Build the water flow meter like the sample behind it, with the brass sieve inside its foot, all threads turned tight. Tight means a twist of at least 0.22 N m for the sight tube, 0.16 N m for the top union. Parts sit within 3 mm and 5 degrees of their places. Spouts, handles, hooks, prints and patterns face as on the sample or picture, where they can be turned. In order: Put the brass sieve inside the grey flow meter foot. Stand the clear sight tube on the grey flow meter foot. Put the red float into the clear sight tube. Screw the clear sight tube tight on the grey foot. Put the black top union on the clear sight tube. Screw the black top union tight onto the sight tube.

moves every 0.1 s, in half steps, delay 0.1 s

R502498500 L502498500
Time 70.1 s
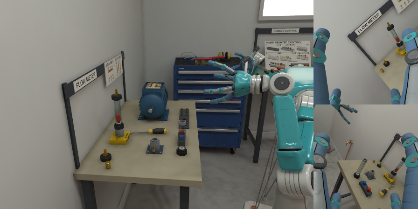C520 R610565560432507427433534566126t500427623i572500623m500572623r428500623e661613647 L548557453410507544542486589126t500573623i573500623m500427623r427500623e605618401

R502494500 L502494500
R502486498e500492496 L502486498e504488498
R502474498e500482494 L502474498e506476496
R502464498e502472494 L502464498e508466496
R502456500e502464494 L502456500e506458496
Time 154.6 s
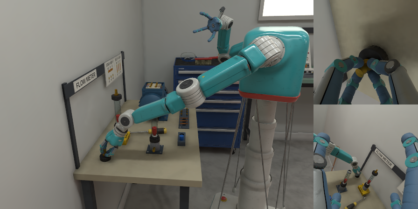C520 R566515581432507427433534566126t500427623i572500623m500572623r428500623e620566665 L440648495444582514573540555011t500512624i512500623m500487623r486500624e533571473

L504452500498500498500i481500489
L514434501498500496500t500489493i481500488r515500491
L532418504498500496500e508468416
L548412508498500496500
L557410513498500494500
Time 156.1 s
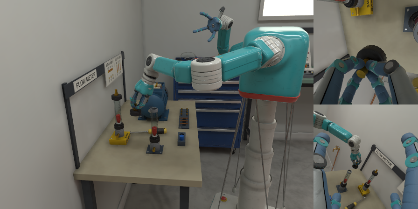C520 R566515581432507427433534566126t500427623i572500623m500572623r428500623e620566665 L480594504457590510578531554008t500509622i512500622m500488623r490500622e540542436

L569466517500500494500i481499489m502521487r514499492
L552488511500500496500i481499489m502521487r514499492
L532502508i481499489m502521487r514499492
L514504503498500498500t501489494i481499489m502521487r514499492
Lt501489494i481499489m503521487r514499492
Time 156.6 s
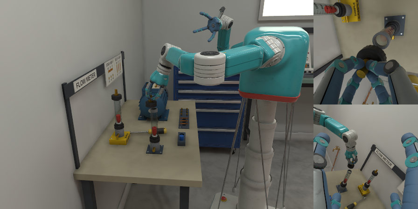C520 R566515581432507427433534566126t500427623i572500623m500572623r428500623e620566665 L496587507461591510580528554008t500509622i512500623m500488623r490500622e541538434

Lt501489494i481499489m503521487r514498492
Lt501489493i481498488m503522486r514498491
L502498500t501489493i481498488m503522486r514498491
L504500506t501489493i481498488m503522486r514498491
L507506512t501489494i481498489m503522486r514498492
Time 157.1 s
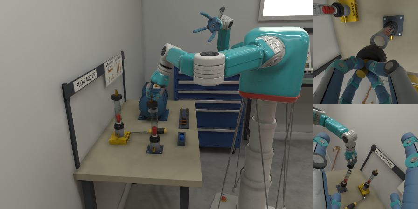C520 R566515581432507427433534566126t500427623i572500623m500572623r428500623e620566665 L496588508462592509580528553008t500509622i512500622m500488623r490500622e541539434

L509510520t501490494i481498489m503522486r514498492
L511514525498500502500t501490494i481498489m503522486r513498492
L509514520t501489494i480498488m503522486r513498492
L505512512t501489494i480498488m503522486r513498492
L504508504t501490494i481498488m503522486r513498492
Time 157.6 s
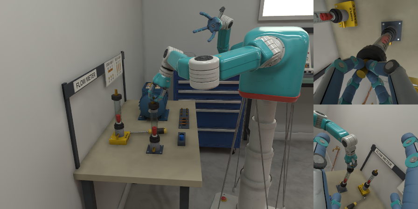C520 R566515582432507427433534566126t500427623i572500623m500572623r428500623e620566665 L498592513461592508580529553008t500509622i512500623m500488623r490500622e538543438

L502504500t501489494i481498489m503522486r513498493
L502502498t501489494i481498489m503522486r513498493
L502502498t501490494i480498488m503522486r513498493
L502500500t501490494i480498488m504522486r513498493
L502502500t501490494i481498489m504522486r513498493
Lt501490494i481498488m504522485r513498492
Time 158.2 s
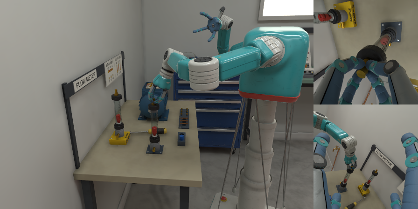C520 R566515581432507427433534566126t500427623i572500623m500572623r428500623e620566665 L498593513461592508579529553008t500509622i511500622m500488623r490500622e538544438

Lt501490494i481498488m504522485r513498492
Lt501490494i481498488m504522485r513498492
Lt501490494i482498489m504522486r512498493
L500502500t501493496i486498492m502518490r509498495
L500504500t500497499i495499498m501506498r503499499
Lt500501500i501500500m500499500r499500500
Lt500502500i502500500m500498500r498500500
Lt500504500i503500500m500497500r497500500
L500504498t500505501i504500500m500497500r496500500
Lt500508501m500497499r495500500
L502498498t500519502i511500500m500489499r484500501
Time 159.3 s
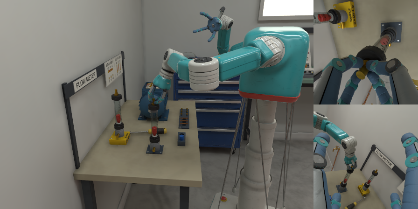C520 R566515581432507427433534566126t500427623i572500623m500572623r428500623e620566665 L498593513461592508580529553013t500510621i516500623m500483623r488500621e538544439

L502492498500498498500t500531501i519500500m500482500r472500501
L500482500502488490500t500528501i520500501m500481501r472500501
L500472502507476482500t500513500i514500500m500487500r485500500
L500474502507470478500t500501501i507500500m500493500r496500501
L498480500505468476500
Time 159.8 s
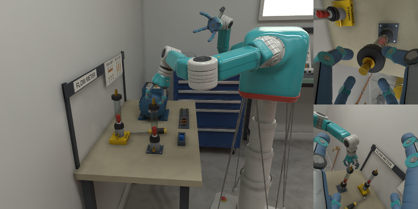C520 R566515581432507427433534566126t500427623i572500623m500572623r428500623e620566665 L498590513468595507575521563064t500541623i536500623m500464623r460500622e536543441

L496492500503468476500
L496504500503470478500t500499500r501500500
L496514500501470478500
L496520500501468478500
L498516500499468478500
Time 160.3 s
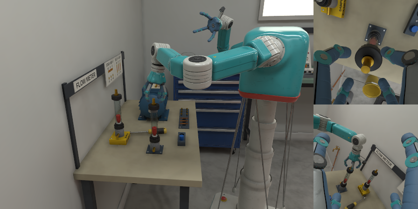C520 R566515581432507427433534566126t500427623i572500623m500572623r428500623e620566665 L497591513489599502556505583063t500538623i537500623m500462623r462500623e533545447

L500510500499464480500
L500502500501440488500
L502500500500414496500
L502498500500404502500
L502498498500408502500
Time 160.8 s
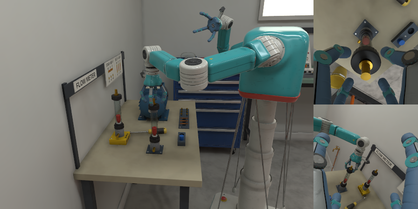C520 R566515581432507427433534566126t500427623i572500623m500572623r428500623e620566665 L497594513501600500513500599063t500538623i537500623m500462623r462500623e532547450

L502498498500442500500
hold
hold
L502496500500500502500
hold
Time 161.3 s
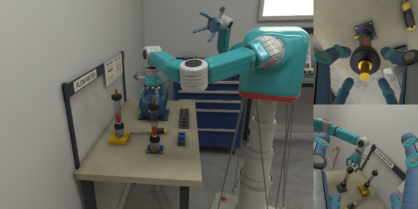C520 R566515581432507427433534566126t500427623i572500623m500572623r428500623e620566665 L497594513500600500469500595063t500538623i537500623m500462623r462500623e532548450

hold
L500504498
L500510498
L502518496
L502522496t500495500i496500500m500504500r504500500
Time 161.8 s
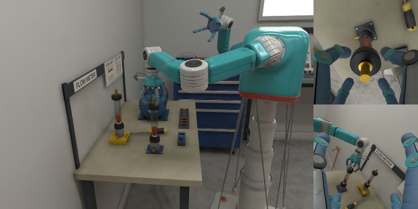C520 R566515581432507427433534566126t500427623i572500623m500572623r428500623e620566665 L497595513500600500469500595063t500538623i537500623m500462623r462500623e532548450

L502520498t500491500i492500500m500508500r509500500
L502514498t500494499i492500499m500508499r508500499
L502508498t500497500i498500500m500503500r503500500
Li498500500m500503500r501500500
Lt500491498i489500497m500511497r511500497
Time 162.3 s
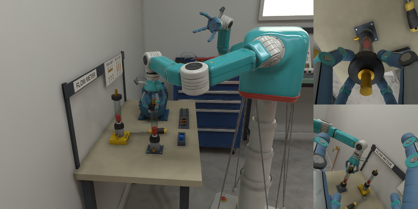C520 R566515582432507427433534566126t500427623i572500623m500572623r428500623e620566665 L497600513500600500469500595050t500532623i532500623m500469623r468500623e533550449

L500500498t500484494i479500492m500521492r521500492
Lt500480492i474500489m500526489r527500489
Lm500525489
Li476500490
Lr525500490
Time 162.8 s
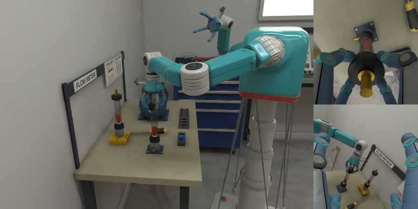C520 R566515581432507427433534566126t500427623i572500623m500572623r428500623e620566665 L497600513500600500469500595046t500530623i529500622m500471622r470500622e533551449

L502498498498506500500
L500498498498538500500
L500498498500572500500
L500498498500596498500
L500498498500606498500
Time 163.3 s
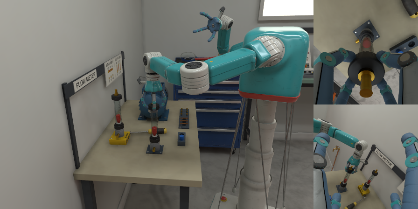C520 R566515581432507427433534566126t500427623i572500623m500572623r428500623e620566665 L497600513500600500504500600045t500530623i529500622m500471622r470500622e533550449

L500498498500612500500
L500498498500612500500
L500498500498612500500
L500498500498612498500
L500498500500612498500
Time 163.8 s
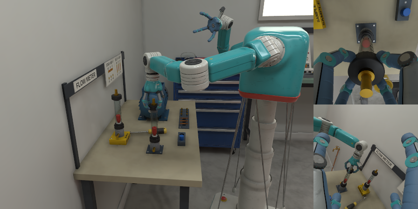C520 R566515581432507427433534566126t500427623i572500623m500572623r428500623e620566665 L497600513500600500588500548045t500530623i529500622m500471622r470500622e532547449

L500498500500612500500
L502498498500614500500
L502498500498612500500
L500498500498604498500
L502498498500590498500t500486495i481500493m500519493r519501493
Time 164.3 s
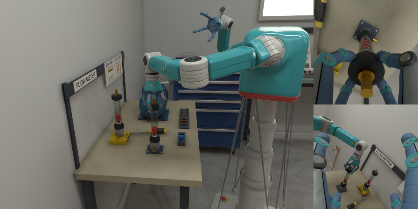C520 R566515581432507427433534566126t500427623i572500623m500572623r428500623e620566665 L497600513500600500581500441045t500530623i529500622m500471622r470500623e532545449

L502498498500556500500t500495498i493500498m500507498r507500498
L500498500500524500500t500501500i501500500m500499500r499500500
Lt500502500i502500500m500498500r498500500
Lt500503500i503500500m500497500r497500500
Lt500504500i503500500m500496500r496500500
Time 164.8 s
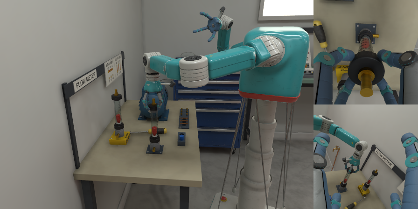C520 R566515581432507427433534566126t500427623i572500623m500572623r428500623e620566665 L497600513500600500564500423051t500533623i532500622m500469623r468500623e532544449

Lt500504500i505500500m500495500r496500500
L502496498500494500500
L502496498500462502500e502508498
L502498498500426502500r499500500
L504498498500402500500
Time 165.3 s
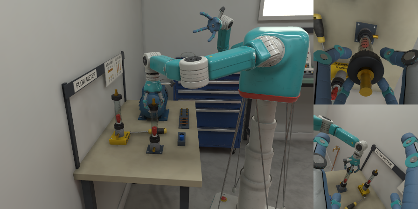C520 R566515581432507427433534566126t500427623i572500623m500572623r428500623e620566665 L497600513500600500577500437060t500537623i537500623m500464623r464500623e532545449

L502498498500392500500
L502498500500390502500
L502498500500388502500m500499500
L502496498500386502500
L502496498502386502500
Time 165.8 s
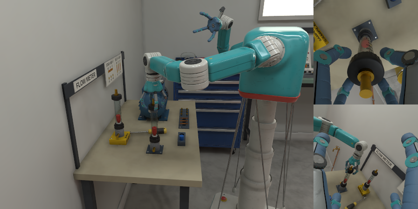C520 R566515581432507427433534566126t500427623i572500623m500572623r428500623e620566665 L497601513500600500591500541060t500537623i537500623m500463623r464500623e532547449

L502498500502386502500
L502498500500388502500e502514502
L500498500500388500500
L502498500500388500500
L502496498500388502500
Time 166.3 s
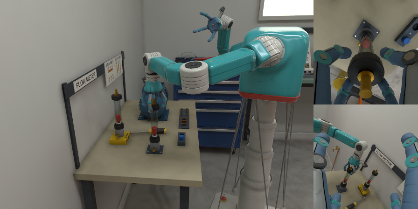C520 R566515581432507427433534566126t500427623i572500623m500572623r428500623e620566665 L497601513500600500510500599061t500537623i537500623m500463623r464500623e533550450

L502496498500388502500
L502498498500388502500
L502498500500388502500e504518502
L502498500500388502500
L502498500500386502500
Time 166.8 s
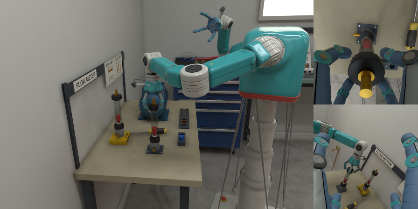C520 R566515581432507427433534566126t500427623i572500623m500572623r428500623e620566665 L497600513500600500426500568061t500537623i537500623m500463623r464500623e533552450

L500496500500388502500
L502498498500388502500
L502498498502386502500
L502498500502388502500e500498498
L502496500500388500500
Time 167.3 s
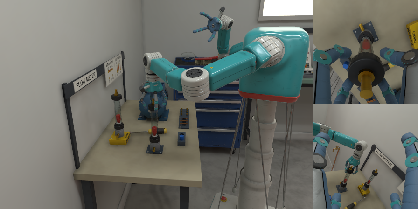C520 R566515581432507427433534566126t500427623i572500623m500572623r428500623e620566665 L497601513500600500404500470061t500537623i537500623m500463623r464500623e534556451

L500496500500386500500
L500498500500388502500e500500500
L502498498500388502500t500496500i497500500m500504500r504500500
L502496498500394502500t500490500i490500500m500510500e500498500
L502498500500408500500t500496500m500504500r504500500
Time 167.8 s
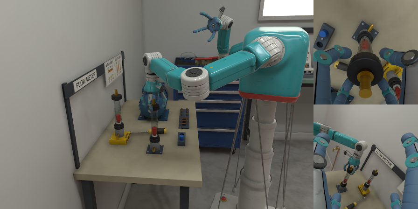C520 R566515581432507427433534566126t500427623i572500623m500572623r428500623e620566665 L497601513500600500477500403057t500535623i536500623m500465623r465500623e534555451

L500496500500444500500t500496500i496500500m500504500r504500500
L502498498500484500500t500501500i501500500m500499500r504500500
L500498498500530500500r504500500
L500498500500566500500t500497499i495500499m500505499r505500499
L502496500500590500500t500489496i484500495m500516495r514500495
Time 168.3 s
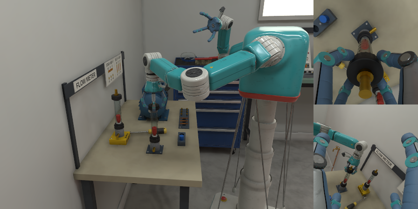C520 R566515581432507427433534566126t500427623i572500623m500572623r428500623e620566665 L497601513500600500494500400051t500531623i532500623m500467623r470500623e534556451

L502496500500604498500t500482494i474500490m500525491r523500491
L502496498500610498500t500482493i473500489m500526489r525500489
L502496498500614500500
L502496500500614500500
L502496498500612498500
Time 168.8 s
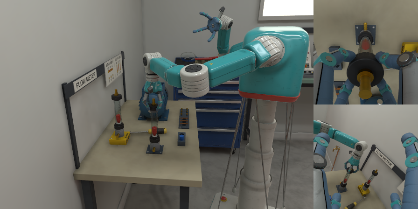C520 R566515581432507427433534566126t500427623i572500623m500572623r428500623e620566665 L497601513500600500414500449045t500528622i529500623m500470622r471500622e533552450

L502496498500614498500
L502496498500614498500
L502496498500612500500
L502496498500612500500
L502496498500612498500
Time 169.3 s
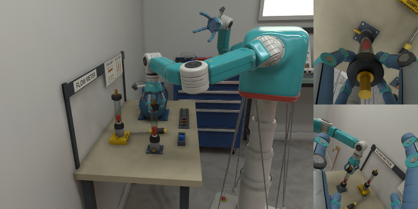C520 R566515581432507427433534566126t500427623i572500623m500572623r428500623e620566665 L497601513500600500413500549045t500528622i529500623m500470622r471500622e533549450

L502496498498612498500
L502496498498614500500
L502496496500614500500
L500496496500612498500
L500496498498612498500
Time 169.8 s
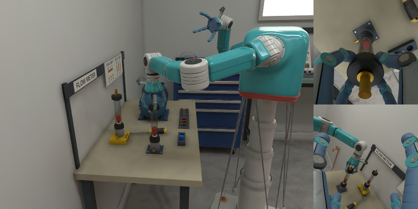C520 R566515582432507427433534566126t500427623i572500623m500572623r428500623e620566665 L497601513500600501498499600045t500528622i529500623m500470622r471500622e532547449

L500496498498614500500
L500496496498614500500
L500496498498614500500
L500496498498614498500
L500496498500612498500
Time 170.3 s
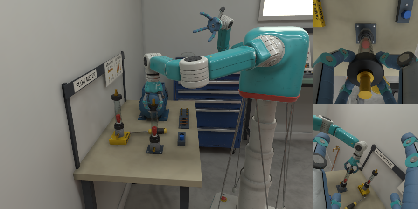C520 R566515581432507427433534566126t500427623i572500623m500572623r428500623e620566665 L497601513500600500586500552045t500528622i529500623m500470623r471500622e532545449

L500496498500612500500
L500496498498612500500
L500496498498610500500i474500488m499525489
L500496498500600500500m499525489
L500496498500584500500t500487495i480500492m499519493r519500493
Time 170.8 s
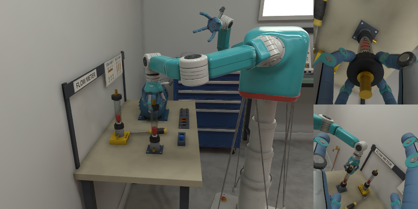C520 R566515582432507427433534566126t500427623i572500623m500572623r428500623e620566665 L497601513501600500589500454045t500528622i529500623m500470622r471500622e532543449

L500496500500550500500t500496499i493500498m500507498r507500498
L500496500500522502500t500501500i501500500m500499500r499500500
Lt500502500i502500500m500498500r498500500
Lt500503500i503500500m500497500r497500500
Lt500503500i503500500m500496500r496500500
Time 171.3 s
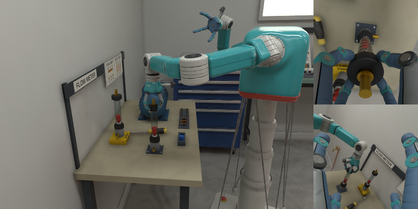C520 R566515581432507427433534566126t500427623i572500623m500572623r428500623e620566665 L497601513500600500570501428050t500531623i532500623m500468623r469500623e532542449

Lt500505500i505500500m500496500r495500500
Li504500500
L502498500500494500500m500498500r497500500
L502498500500466500500
L502498498500434500500
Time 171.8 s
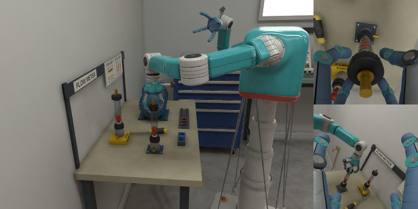C520 R566515581432507427433534566126t500427623i572500623m500572623r428500623e620566665 L497601513500600500573500432059t500536623i537500623m500464623r464500623e532542449

L502498498500408500500
L502496498500394500500
L502496500500388502500
L502498500500388502500
L502498500502386502500
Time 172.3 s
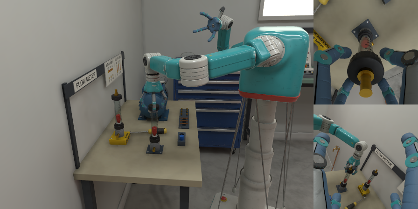C520 R566515581432507427433534566126t500427623i572500623m500572623r428500623e620566665 L497601513500600500599500515059t500536623i537500623m500464623r463500623e532543449

L500498498502388502500
L500496498500388502500
L502496500500388500500
L502498500502388500500
L502498500500386502500
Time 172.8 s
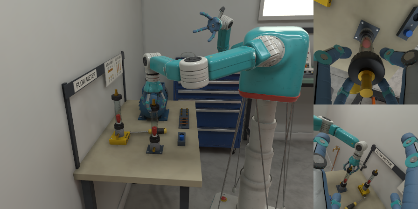C520 R566515581432507427433534566126t500427623i572500623m500572623r428500623e620566665 L497601513500600500537500593059t500536623i537500623m500464623r463500623e532545449

L502498498500386502500e502518502
L502496500500386502500
L502498500500388502500
L502498500500388502500
L502498498502388502500
